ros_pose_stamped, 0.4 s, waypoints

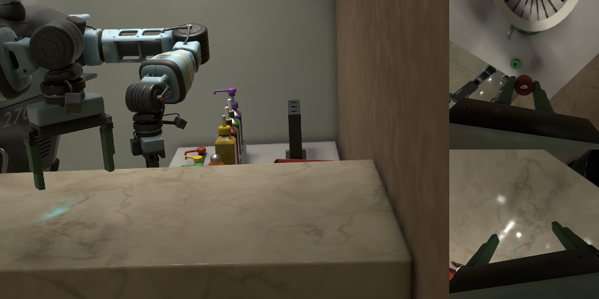R 551 -420 359, 0 1 -100, -50 -86 0, 110. L 392 67 156, 1 0 -100, 67 -74 1, 35. Base. Camera 1243 -1279 705, -42 86 -29, 91 42 -7
right_pose: {position: {x: 0.5514, y: -0.4203, z: 0.3590}, orientation: {x: -0.965, y: 0.261, z: 0.002, w: 0.003}}
right_gripper: {position: 0.1100}
left_pose: {position: {x: 0.3922, y: 0.0673, z: 0.1560}, orientation: {x: 0.933, y: 0.360, z: 0.004, w: 0.003}}
left_gripper: {position: 0.0354}
base: {forward: 0.0000, left: 0.0000, turn_left: 0.000}

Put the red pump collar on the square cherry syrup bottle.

right_pose: {position: {x: 0.5515, y: -0.4201, z: 0.3589}, orientation: {x: -0.965, y: 0.261, z: 0.002, w: 0.003}}
left_pose: {position: {x: 0.3871, y: 0.1812, z: 0.2451}, orientation: {x: 0.863, y: 0.505, z: 0.000, w: -0.003}}
left_gripper: {position: 0.0315}
base: {forward: 0.0002, left: 0.0000, turn_left: 0.000}
